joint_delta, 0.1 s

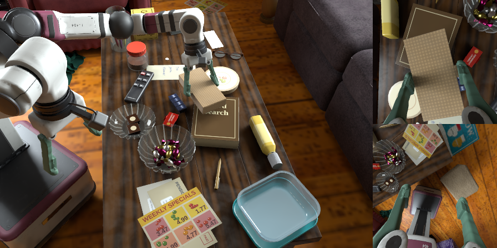R joints 115 8 6 -157 116 -160, 527 3 807, 0 0 -100, 0 -100 0, 100. L joints 36 65 46 -111 90 -54, 504 501 571, 32 -17 -93, -46 -89 1, 91. Torso joints 349. Camera 937 -193 1350, -37 53 -76, 81 58 0

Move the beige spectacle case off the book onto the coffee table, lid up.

R500500501500501500500 L401567552570448617491
